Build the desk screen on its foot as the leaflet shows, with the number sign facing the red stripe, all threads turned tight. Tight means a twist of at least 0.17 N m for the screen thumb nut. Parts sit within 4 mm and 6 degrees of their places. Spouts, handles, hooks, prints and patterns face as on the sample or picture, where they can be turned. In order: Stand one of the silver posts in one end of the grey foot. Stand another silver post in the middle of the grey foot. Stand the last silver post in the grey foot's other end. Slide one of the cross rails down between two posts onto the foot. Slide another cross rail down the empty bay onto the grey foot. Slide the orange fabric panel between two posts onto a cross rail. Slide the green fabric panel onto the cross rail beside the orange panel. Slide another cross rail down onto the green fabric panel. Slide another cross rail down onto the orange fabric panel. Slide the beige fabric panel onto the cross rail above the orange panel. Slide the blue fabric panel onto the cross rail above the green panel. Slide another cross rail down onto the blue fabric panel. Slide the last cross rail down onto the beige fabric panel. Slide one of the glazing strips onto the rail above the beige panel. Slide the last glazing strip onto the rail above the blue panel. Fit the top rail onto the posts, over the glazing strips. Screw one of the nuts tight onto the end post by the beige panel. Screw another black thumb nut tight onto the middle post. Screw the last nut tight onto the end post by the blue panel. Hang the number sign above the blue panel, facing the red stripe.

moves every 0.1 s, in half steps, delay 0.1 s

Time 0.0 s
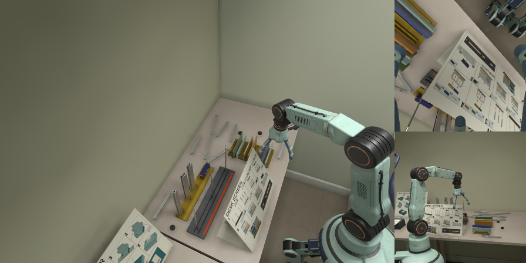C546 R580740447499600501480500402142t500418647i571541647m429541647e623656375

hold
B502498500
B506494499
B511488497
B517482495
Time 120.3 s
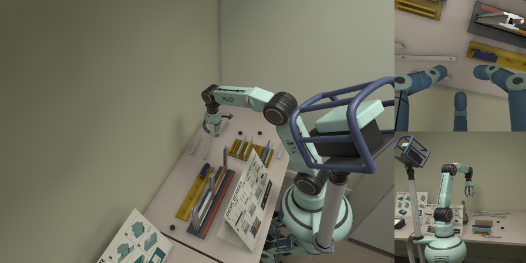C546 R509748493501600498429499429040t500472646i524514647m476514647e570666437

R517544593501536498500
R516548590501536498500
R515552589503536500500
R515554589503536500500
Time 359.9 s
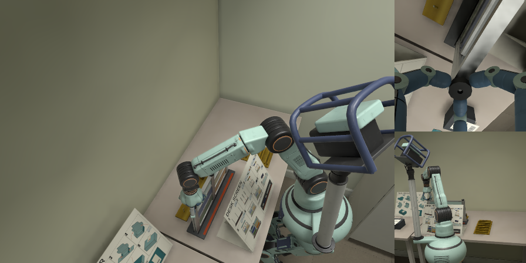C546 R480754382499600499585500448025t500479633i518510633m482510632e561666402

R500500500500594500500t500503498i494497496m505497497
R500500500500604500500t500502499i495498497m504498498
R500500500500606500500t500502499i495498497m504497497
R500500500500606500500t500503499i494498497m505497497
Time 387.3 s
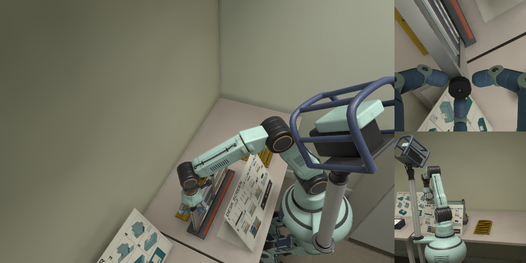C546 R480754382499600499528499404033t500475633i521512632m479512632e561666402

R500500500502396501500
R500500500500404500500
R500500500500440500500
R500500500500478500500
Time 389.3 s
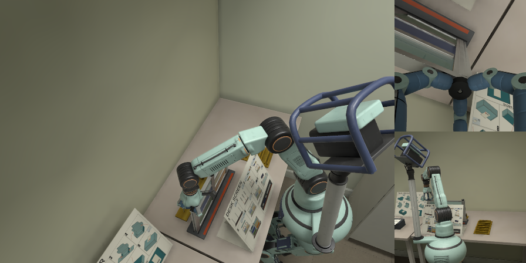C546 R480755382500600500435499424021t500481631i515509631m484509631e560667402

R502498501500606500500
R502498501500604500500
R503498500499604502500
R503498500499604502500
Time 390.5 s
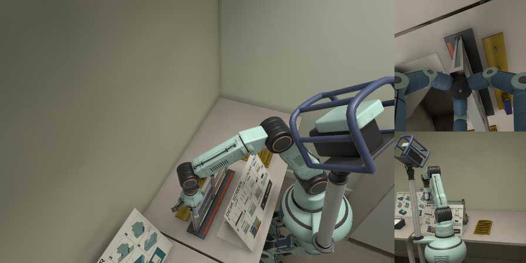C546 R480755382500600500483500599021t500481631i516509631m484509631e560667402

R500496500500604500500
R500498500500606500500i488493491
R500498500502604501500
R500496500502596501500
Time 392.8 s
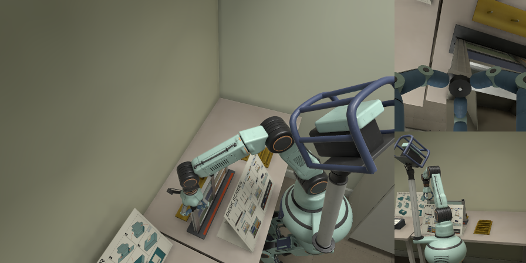C546 R480754382499600499549501587031t500476632i519511631m480512632e561666402

R500500500500396500500i502501501m499500501
R500500500500398500500
R500500500500396500500
R500500500500398500500
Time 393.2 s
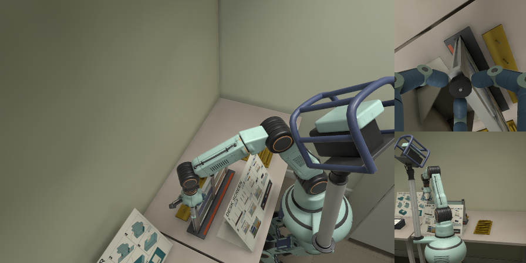C546 R480754382499600499483500598033t500475632i521512632m479512632e561666402

R500500500500398500500
R502500501500398500500t500500501
R502500501500396500500
R500500500500398500500
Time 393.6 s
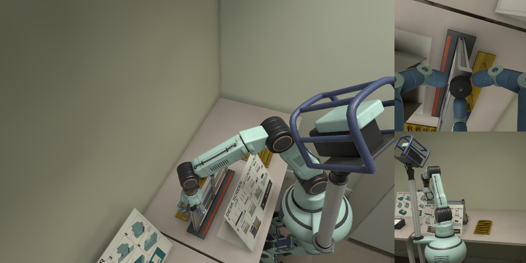C546 R480754382499600499413500550033t500475633i521512632m479512632e561666402

R500500500500398500500
R500500500500398500500
R500500500500396500500
R500500500500396500500
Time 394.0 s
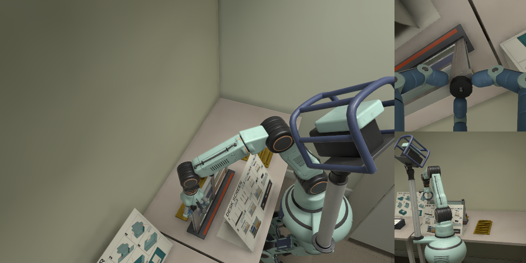C546 R480754382499600499403499475033t500475633i521512632m479512632e561666402

R500500500502398501500
R500500500502398501500
R500500500500398500500
R500500500501396498500
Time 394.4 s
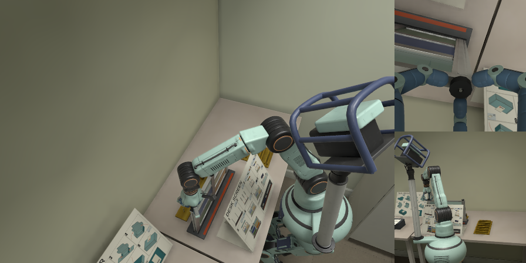C546 R480754382499600500440499420033t500475633i521512632m479512632e561666402

R500500500501396498500
R500500500500398500500
R499500502500398500500
R500500500500398500500
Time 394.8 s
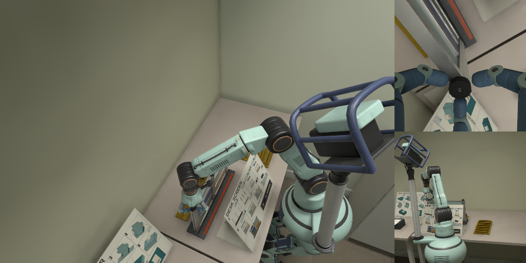C546 R480754382499600499523500403033t500475633i521512632m479512632e561666402

R498500499500398500500
R500500500500404500500
R500500500500440500500
R500500500500480500500
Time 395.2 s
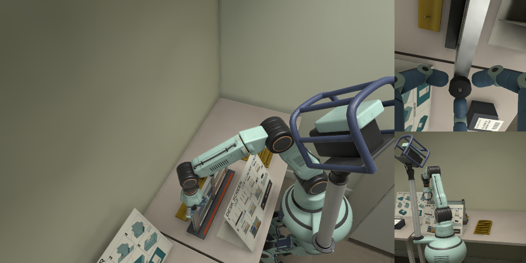C546 R480754382500600500581500441033t500475633i521512632m479512632e560666402

hold
hold
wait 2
R500502500
hold
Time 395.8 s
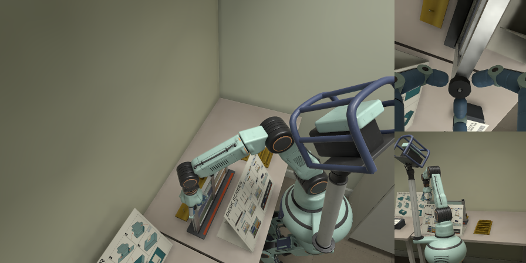C546 R480754382500600500583500444033t500475633i521512632m479512632e560666402

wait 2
Rt500505500i496498501m504498500
R500500500500504500500
R500500500499520502500t500505499m504498500
R500500500499538502500t500500499i499500499m501500499
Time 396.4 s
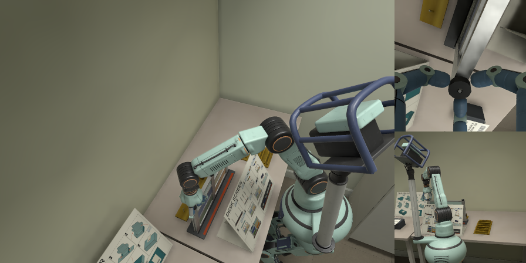C546 R480754382499600500581500441026t500479633i518511633m482511633e561666402

R502500501500558500500t500502498i495497497m504497497
R500500500501574498500t500506496i490494493m510494493
R500500500500582500500t500510494i486492490m514491490
R499500502500584500500
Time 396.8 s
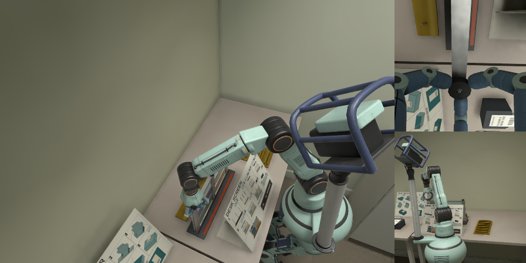C546 R480755382499600500545500411022t500481631i516509631m484510631e561666402

R499498502500584500500
R499498502500584500500i488493492
R500498503500586500500m511491492
R500498503500584500500
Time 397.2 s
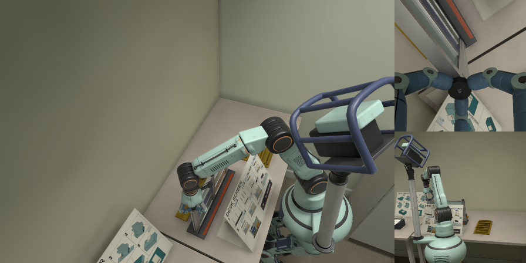C546 R480755382499600500483500401021t500482631i516509631m485511631e561666402

R500498503500574500500
R500498503500566500500
R500498503500562500500
R500498503499562502500
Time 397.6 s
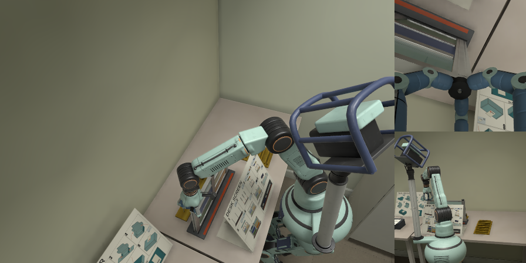C546 R480755382499600500439500421021t500482631i516509631m485511631e560666402

R500498503497562500500
R500498503498562499500
R500498503500562500500
R502498501500562500500
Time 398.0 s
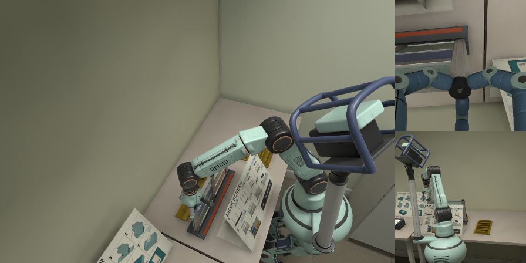C546 R480755382499600499408499462021t500482631i517508631m486511631e560666402

R502498501500564500500i486496491m509489492
R502498501500560500500
R500500500500494500500
Rm508487492
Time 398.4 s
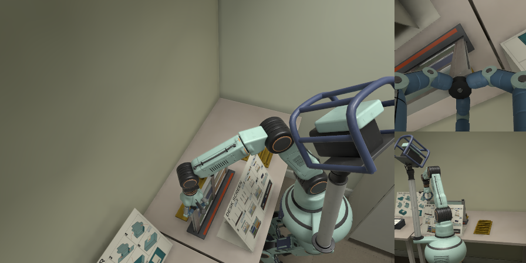C546 R480755382499600500400499501021t500482631i517507631m487512631e560667402

hold
hold
hold
R502500501500508500500
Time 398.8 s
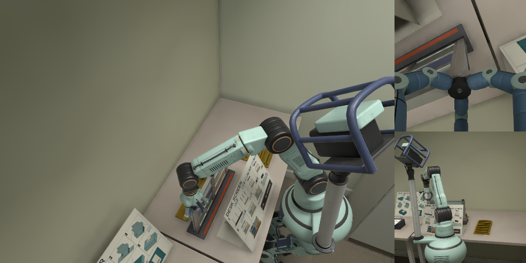C546 R480755382499600500401499487020t500481631i516508631m485510631e560667402

R502500501500518500500t500511493i484493489m512487489
R502500501500526500500m513487489
R502498501500530500500t500512493i483494489
R502498501500532500500m512485489
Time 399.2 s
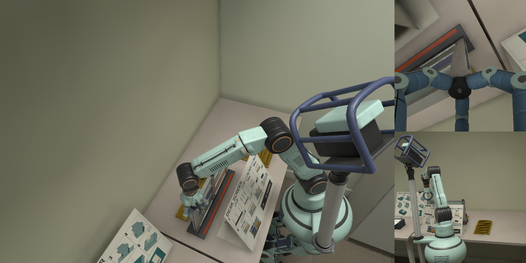C546 R480755382500600500400500501020t500481631i516507631m486511631e560667402

R500500500499532502500
R500500500499526502500
R500498500500518500500
R501498498500514500500
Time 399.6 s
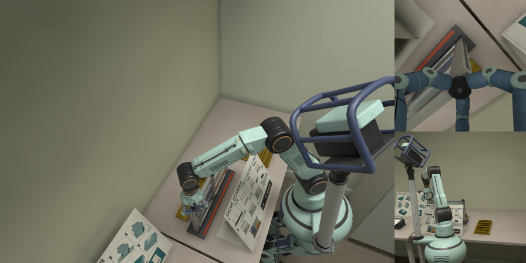C546 R480755382500600500402500522020t500481631i517507631m487511631e560667402

R500500500500500500500i482496489m510484489
R500500500500494500500
hold
hold
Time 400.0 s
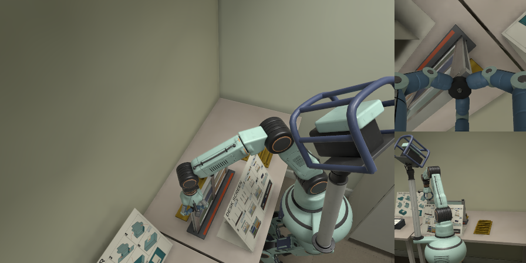C546 R480755382500600500402500521020t500481631i516507631m486511631e560667402

Rm510483488
Rt500510494i484496491m509486491
Rt500507499i487498496m507487495
Rt500490511i505506512m492499511
Rt500459519i533522520m464518520
Rt500448515i547529514m453524516
Rt500453505i548528511m450528507
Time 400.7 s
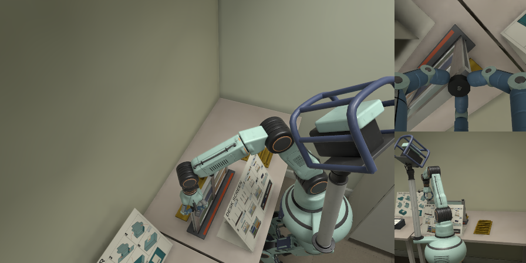C546 R480753382499600499402499521033t500469643i517509638m481512641e560666402

hold
Rt500486497i528516496m485509496
Ri512507496
Rt500499499i503502497m500500499
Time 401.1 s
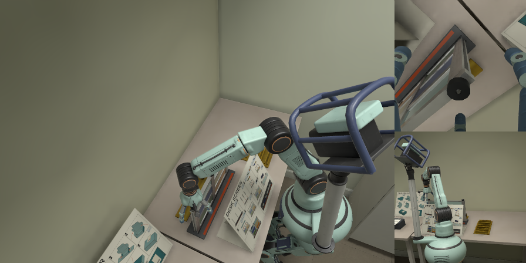C546 R480755382500600500402500521142t500421648i567539649m431540648e560667402

R499484502t500516499i492495498m509495499
R499468504t500516499i491495499
R501452523i491495499m508495499
R505442545500502500500t500505500i490494500m509495500
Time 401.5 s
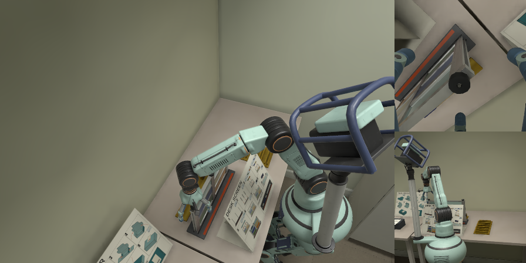C546 R480750383500600500402500521122t500434647i561535647m439536647e562665403

R505452572t500503500i490494500m510494500
R505474592t500503500i489494500m510494500
R506492602500502500500t500505500i490494500m509494500
R508498606500504500500t500507500i490494500m510494500
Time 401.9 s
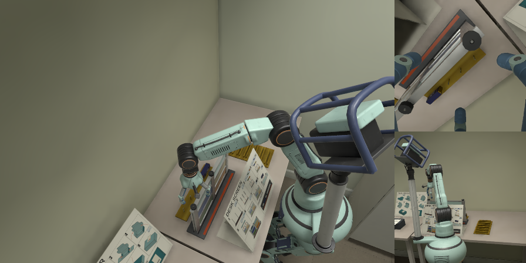C546 R481742397499600499403499522104t500438647i551529647m448530647e565663407

R509500607501504498500t500508500i489494500m510494500
R510502606501504498500t500508500i490494500m510494500
R512504607502508501500t500508500i490494500m510494500
R514506608502508501500t500508500i496498500m510495500
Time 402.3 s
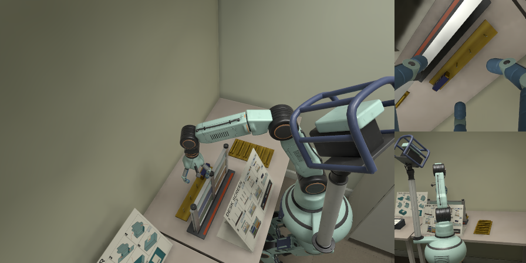C546 R483742423499600499403500526078t500447647i537521647m461522647e568662415

R514508604503510500500t500511500i496498500m505498500
R514512604503512500500t500512500i497498500m504498500
R516522602500512500500t500501499m503498499
R516532598500512500500t500507498i487492496m513492496
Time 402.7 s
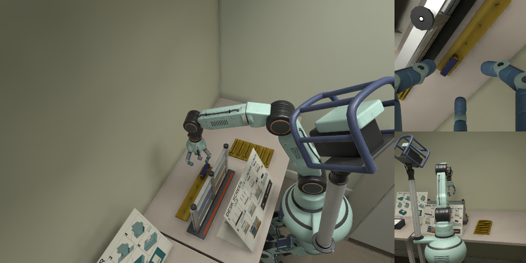C546 R487744446499600499406499534060t500460647i532519647m468519647e567663422

R516548585503510500500t500502499i498499499m502498499
R513566571503508500500t500513498i488493496m511493496
R509580553502508501500t500500501i504503502m495503502
R506588536502506501500t500500501i505503502m495504502
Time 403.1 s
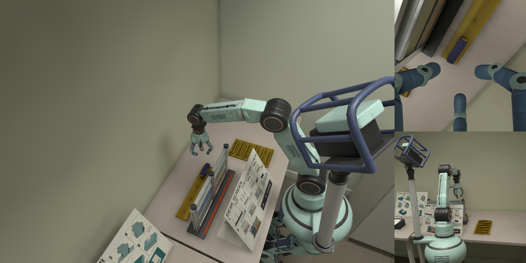C546 R490756463499600500409499540042t500467645i524513644m476513644e563667428

R503594520500504500500
R501596508
R500594503502502501500
R500590500m499500500
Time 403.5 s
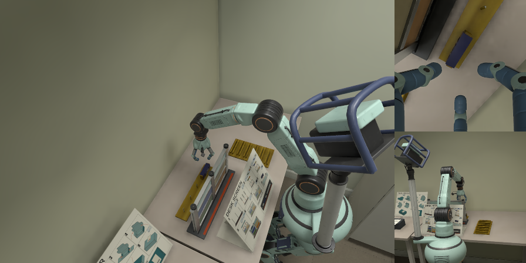C546 R490774467499600499410500543054t500464646i530517647m470518647e558672432

R501572498
R500552500500502500500
R500528500
R500510500
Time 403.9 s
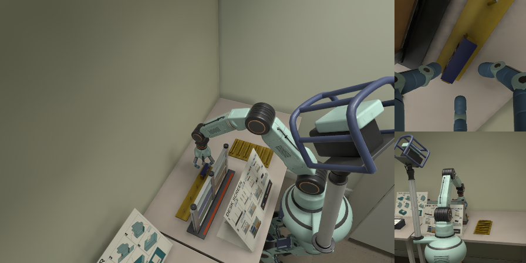C546 R490791468499600500410499544055t500464646i530517647m470518647e552678435

hold
hold
R500514500
R497530500
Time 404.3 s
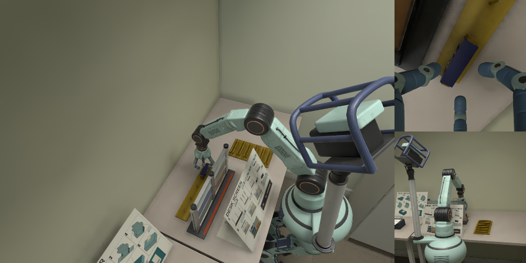C546 R490792468499600500410499544055t500464646i530517647m469518647e552678435

R497542500
R499544502
R499540502
R499532502
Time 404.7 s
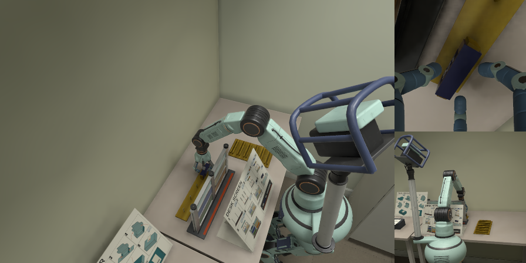C546 R490802468499600500410499544055t500464646i530517647m469518647e548683437

R500518500
hold
hold
hold
Rt500511500i490494500m510494500
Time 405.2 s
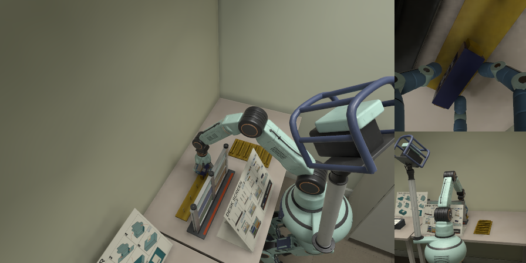C546 R490804468499600500410499544055t500464646i530517647m469518647e547684437

hold
Rt500511500i490494500m510494500
Rt500502499i496498498m504498498
Rt500508497i490494495m510494495
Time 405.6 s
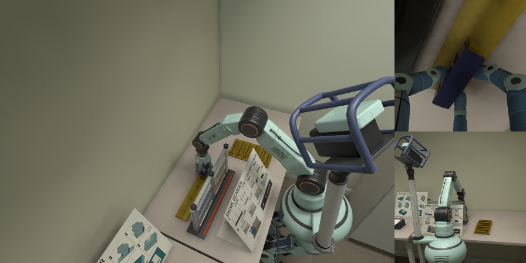C546 R490804468499600500410499544036t500474647i522513647m478513647e547684437

Rt500514494i483490491m516490491
Rt500516493i483489491m516489491
Rt500518492i488489493m512489493
Ri493489495m508489495
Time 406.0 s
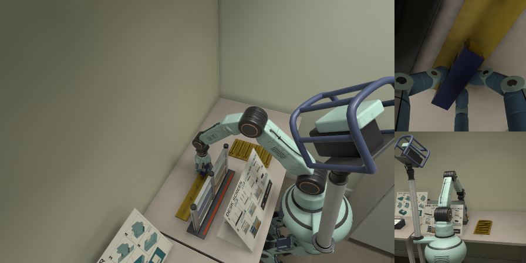C546 R490804468499600500410499544024t500474646i513511643m486511643e547684437

Rt500517493i494489496m506489496
Ri495488496m506488496
R500490500
R500472500
R500444497i495487495m505487495
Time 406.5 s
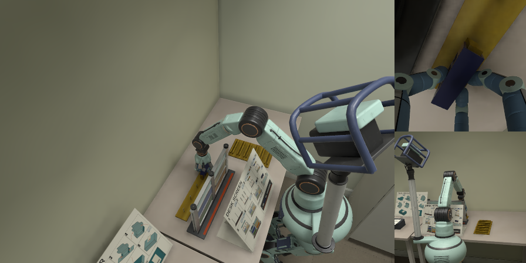C546 R490801468499600500410499544023t500474646i513510644m487510644e548682437

R499418494
R498402486i496487495m504487495
R496396475
R495400459t500519492i497487496m503487496
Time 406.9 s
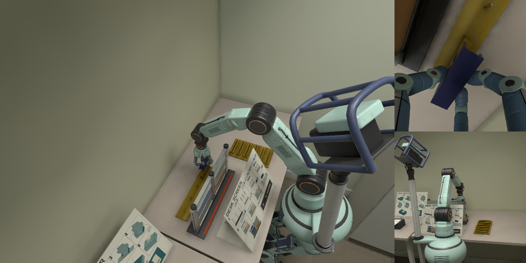C546 R489781465499600500410499544023t500473646i513509644m486510644e556673432

R491404444500500497500
R487414432
R486422424i498487496m502487496
R488428417498500499500
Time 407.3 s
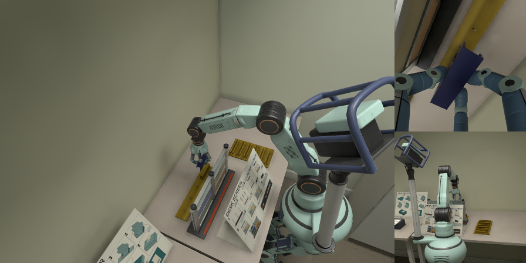C546 R487762450499600500410499544024t500473646i513509644m486509644e562667424

R487430415497500498500i499487496m501487496
R488434413
R491436410
R499444406498500496500
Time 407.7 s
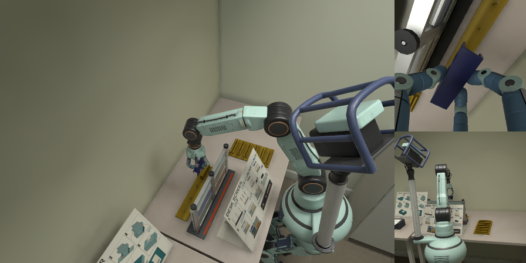C546 R485749434500600499410501544024t500473647i513509644m486509644e566664419

R504452402
R511472402497500498500
R521496405495500497500
R524516426t500520491i500487497
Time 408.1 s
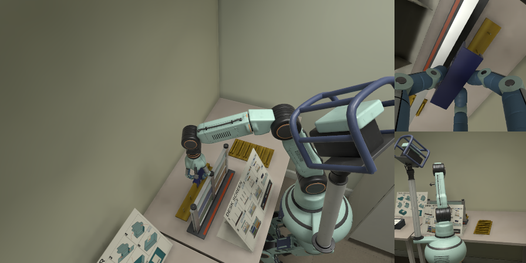C546 R487741410503600498410504544024t500473647i513509644m486509644e570661411

R513532458497500498500
R506530482
R501516496
hold
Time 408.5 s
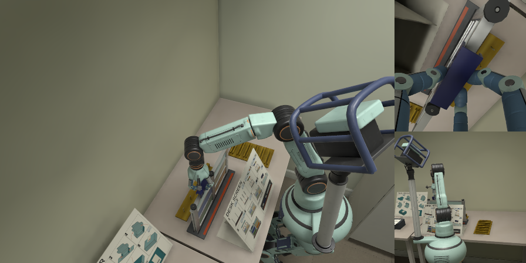C546 R489746404504600496410505544024t500473647i514509644m486509644e570661410

hold
hold
R499502502
R499506502502502501500
R498510503503502502500
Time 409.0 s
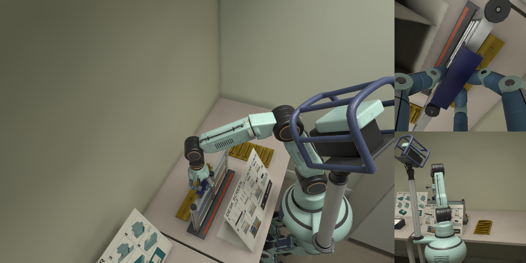C546 R489746404504600496410505544024t500473647i514509644m486509644e570661410

R496510502
R497510500502500501500
R500512500
R501512498
